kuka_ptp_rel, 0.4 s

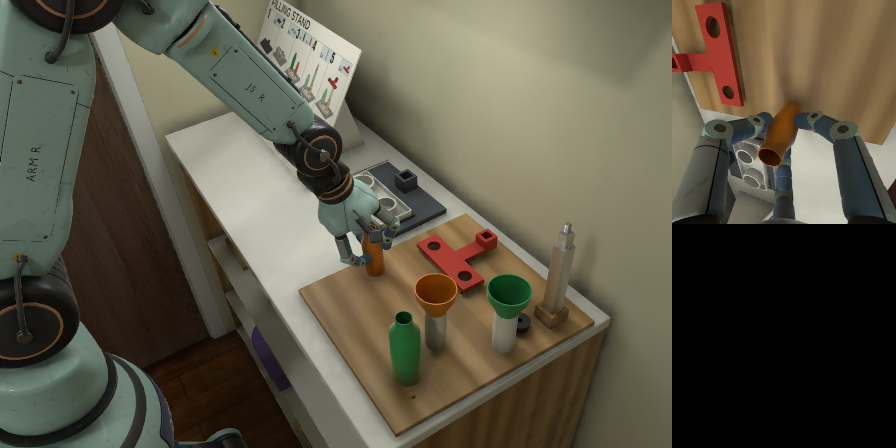R joints -2 14 125 -1 12 -147, 441 12 70, 32 1 -95, -81 51 -27, 29, tips 0 -23 146, 19 11 146, -20 11 146. Torso joints 213. Base. Camera 115 -603 714, 31 70 -65, 87 -48 -11

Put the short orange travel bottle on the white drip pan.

PTP_REL {A1 -2.11, A2 -2.28, A3 -4.07, A4 -1.62, A5 6.40, A6 2.17}
GRIP(13.3)
SET_thumb({thumb_x 0.0, thumb_y -2.7, thumb_z 0.9})
SET_index({index_x 3.0, index_y 1.3, index_z 2.1})
SET_middle({middle_x -3.7, middle_y 2.0, middle_z 1.6})
